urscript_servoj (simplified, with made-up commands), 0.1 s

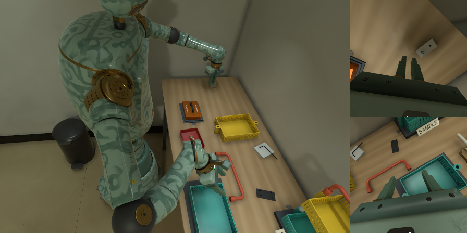R joints 52 70 -80 129 42 -81 -71, 434 -322 141, 63 -13 -77, -19 -98 1, 69. L joints 53 50 -58 72 96 -95 -16, 502 407 65, 1 -2 -100, 88 48 0, 14. Torso joints 390. Base. Camera 209 -665 861, 5 68 -73, 100 0 7
right: servoj([0.9128, 1.2288, -1.3952, 2.2601, 0.7301, -1.4178, -1.2456])
right: rq_move(95)
left: servoj([0.9174, 0.8744, -1.0084, 1.2597, 1.6713, -1.6631, -0.2834])
left: rq_move(223)
set_torso([0.390])
set_base([0.000, 0.000, 0.0000])

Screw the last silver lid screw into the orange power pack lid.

right: servoj([0.9128, 1.2288, -1.3952, 2.2595, 0.7300, -1.4167, -1.2463])
left: servoj([0.9625, 0.8243, -0.9983, 1.0955, 1.6647, -1.6515, -0.0362])
set_base([0.000, 0.000, -0.0002])
